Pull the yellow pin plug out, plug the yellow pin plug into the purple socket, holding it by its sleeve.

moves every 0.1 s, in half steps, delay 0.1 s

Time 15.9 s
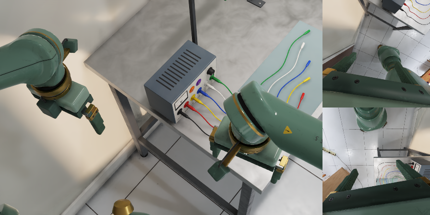C559 R523684321500600500413500549110e577628272 L439673347501600501588500452110e378612308

hold
B502504500
B507515500
R498500503 B513527500
L494504508 B517535501
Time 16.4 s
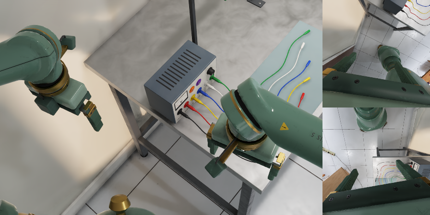C559 R519684327500600501413499549110e573628278 L435672352500600501588500452110e374612314

B518537501
B516533500
B510522500
hold
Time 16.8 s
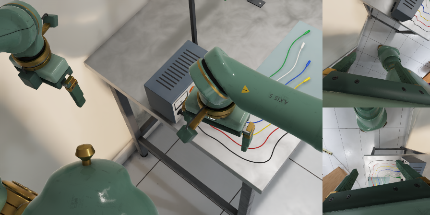C559 R510684340500600500413500549110e564628291 L425673366501600500588499452110e365612326

L503496492
hold
hold
hold
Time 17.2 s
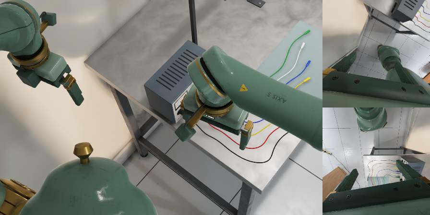C559 R510684340500600500413500549110e564628291 L426673365501600501588500452110e365612326

hold
hold
hold
hold
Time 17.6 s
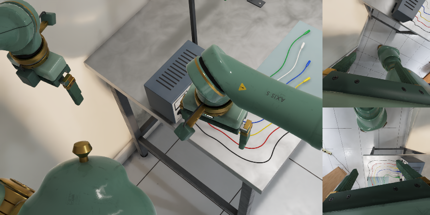C559 R510684340500600500413500549110e564628291 L426673365501600501588500452110e365612326

R500510507495510504460
R501522513490522507460
R503530517486530509460
R503534520485532511460
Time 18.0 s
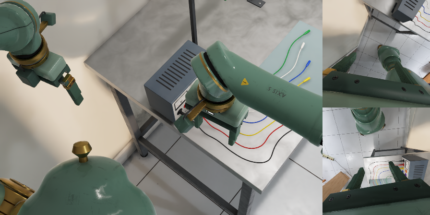C559 R510688342495600494421500561064e564632294 L425673365501600501588500452110e365612326

R502534521486532512460
R501534523488532513487
R501534523487532515500
R502532521488534516500
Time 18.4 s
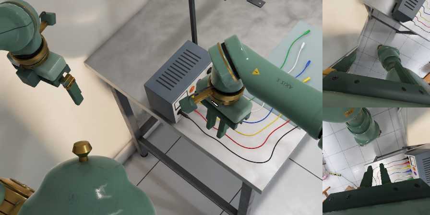C559 R511696348482597485438500578021e565641298 L425673365501600501588500452110e365612326

R501532523491534516500
R502532524491532516500
R502532524493532517500
R501534526494532518500
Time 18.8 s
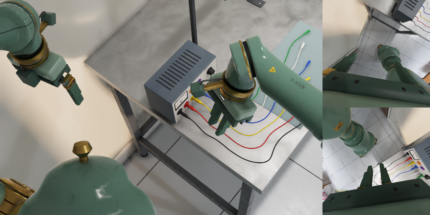C559 R511704353466593485460500592021e567650299 L425673365501600501588500452110e365612326

R501534526494532518500
R503532527496534519500
R502532528497534518500
R502532528499532519500
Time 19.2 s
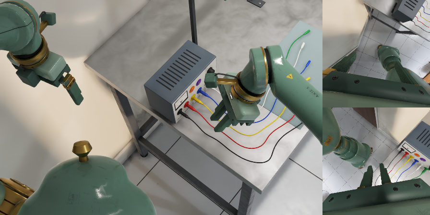C559 R511711359450586492484500599021e570661298 L425673365501600500588500452110e365612326

R502530528500532520500
R502530528500534520500
R500530530501534518500
R502532531503534520500
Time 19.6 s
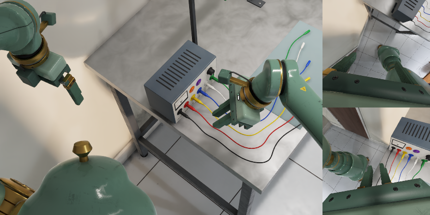C559 R512718366438578506510500600021e573671295 L425673365501600500588500452110e365612326

R500530530503532520500
R500530530506532519500
R502530531507534518500
R502530531509534519500
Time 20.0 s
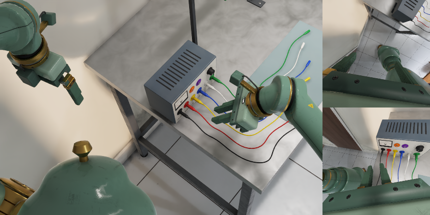C559 R512726373431568525534501594021e575682291 L425673365501600500588500452110e365612326

R499528532510534517500
R499528532510532517500
R499526532511530515500
R499524529512530514500
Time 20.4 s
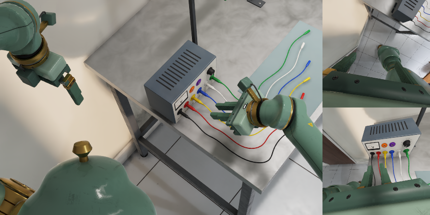C559 R512732380432557546556501583021e575692287 L425673365501600500588500452110e365612326

R497518520510524510500
R498512513507516508500
hold
hold
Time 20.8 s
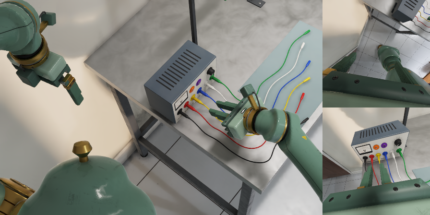C559 R512735383435550557566501575021e574697285 L425673365501600500588500452110e365612326

R500498500
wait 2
R488510513
R476524529
R468528536
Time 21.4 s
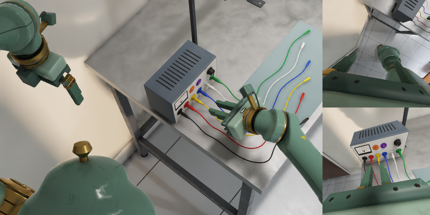C559 R510737386435550557566500575021e570699288 L426673365501600501588500452110e365612326

R468528536
R471526533501502498500
R474522528
R479518522
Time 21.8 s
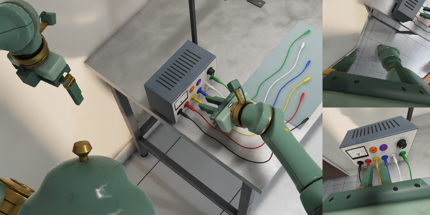C559 R504743394435550557566500575021e561702295 L425673365501600501588500452110e365612326

R483514517
R488510513
R491506508
hold
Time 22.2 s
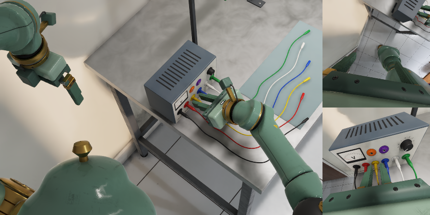C559 R500746397435550557566500575021e555703297 L425673365501600500588500452110e365612326

hold
hold
hold
R500500500500500500479
hold
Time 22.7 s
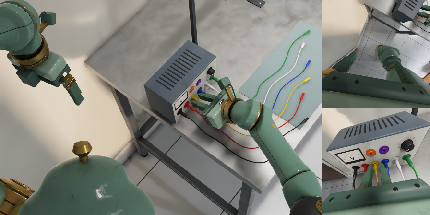C559 R500746397435550558567500575021e555703297 L425673365501600500588500452110e365612326

hold
R502498501
hold
hold
R504498498
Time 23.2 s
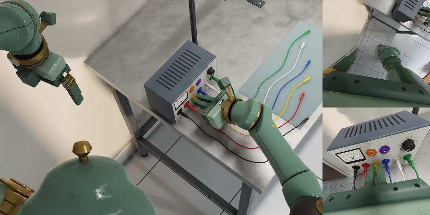C559 R500746397435550557566500575007e555703297 L425673365501600500588500452110e365612326

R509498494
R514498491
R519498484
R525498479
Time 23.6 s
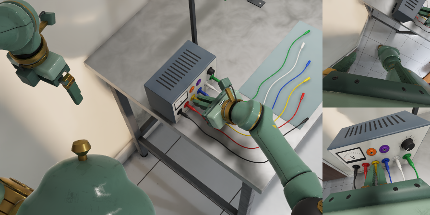C559 R501746396435550557566500575007e557703296 L425673366501600500588499452110e364612326

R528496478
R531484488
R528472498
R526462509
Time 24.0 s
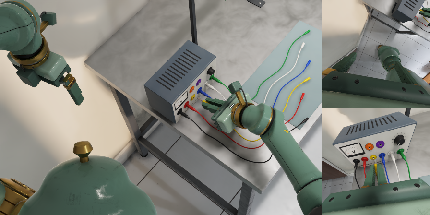C559 R508743393436550558567500575008e563702293 L426673365501600500588500452110e365612326

R521458518
R512464521
R503476517
R496486512
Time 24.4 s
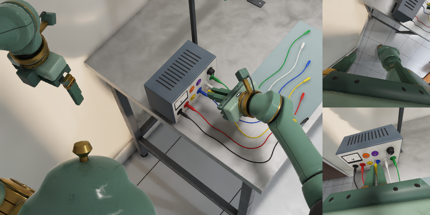C559 R511736397435550558566500575007e563697296 L425673365501600500588500452110e365612326

R492494507
R495498504
R498500503
R498500503
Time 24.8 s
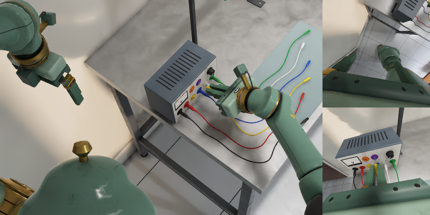C559 R510735399435550558567500575007e561697297 L425673365501600500588500452110e365612326

hold
R498498499
hold
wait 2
R496500499
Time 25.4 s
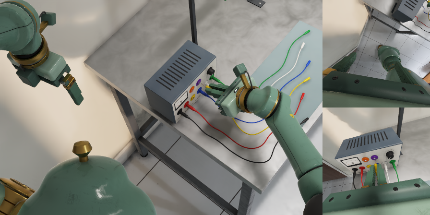C559 R509735399435550558567500575007e561697297 L425673365501600500588500452110e365612326

R492500501
R492498504
R492498507
R492498507
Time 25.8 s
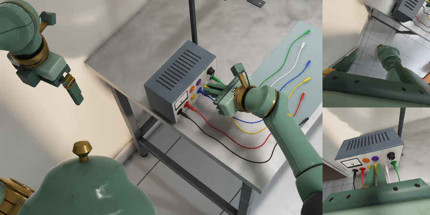C559 R508735400435550557566500575007e560697298 L425673365501600500588500452110e365612326

R491498506
R491498506
R490498507
R488498509
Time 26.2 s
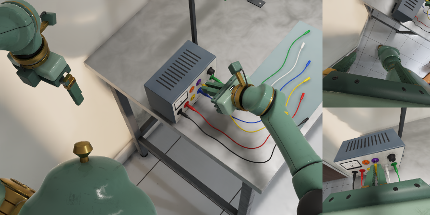C559 R506735401436550557567500575007e558696300 L426673365501600501588500452110e365612326

R487498511
R488498509
R487498511
R483498513
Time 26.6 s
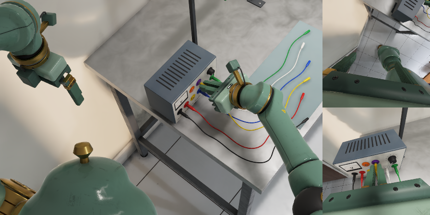C559 R505735402435551557566500575007e556696301 L426673365501600501588500452110e365612326

R483498513
hold
R491498506
R495498504
R497498500
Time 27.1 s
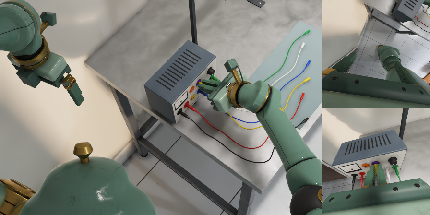C559 R504735403436551557566500575007e555696301 L426673365501600501588500452110e365612326

R501498496
R502498497
R501498496
hold
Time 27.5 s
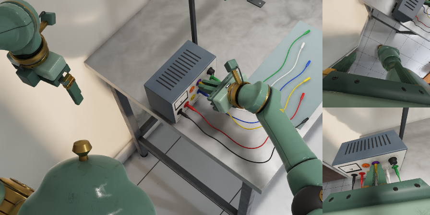C559 R504735403436550558567500575007e556696301 L425673366501600500588500452110e364612326

hold
hold
hold
R501498498
R500498500500498500514
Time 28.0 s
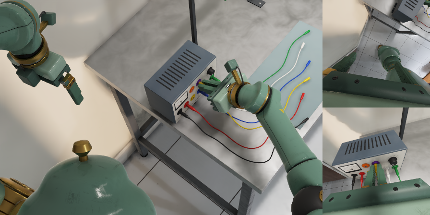C559 R504735403436550558567500575007e556696301 L425673366501600500588500452110e365612326

hold
hold
hold
R500498497
R510492490
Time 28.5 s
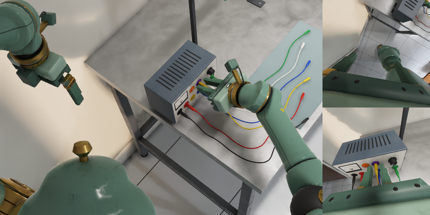C559 R505735403435550557566500575021e556696301 L425673365501600500588500452110e365612326

R521484481
R530474472
R535464466500500500540
R537454463500500500540
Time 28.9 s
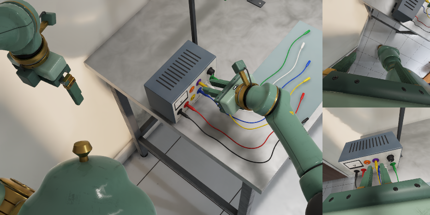C559 R511730397436550558567499575033e565694296 L425673365501600500588500452110e365612326

R539448464500498500540
R534448468499498502540
R527450473499500502537
R520456480
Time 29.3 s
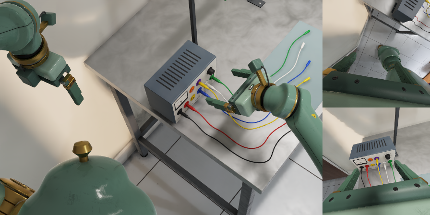C559 R518719391436550558567500575110e575688289 L425673365501600500588500452110e365612326

R515466486500498500500
R508482493
R502494497
hold
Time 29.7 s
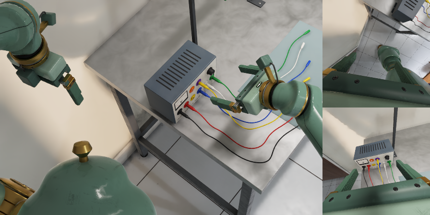C559 R521714389435550557566500575110e577686287 L425673365501600500588500452110e365612326

hold
hold
hold
hold
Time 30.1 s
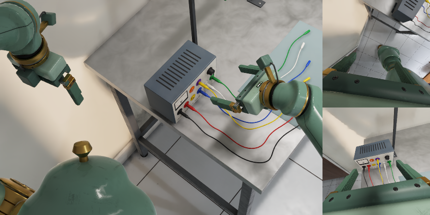C559 R521714389435550557566500575110e577686287 L425673365501600500588500452110e365612326

hold
hold
hold
hold
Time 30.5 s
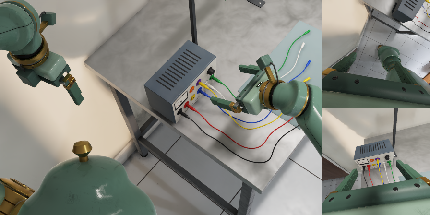C559 R521714389435550557566500575110e577686288 L425673365501600500588500452110e365612326

done
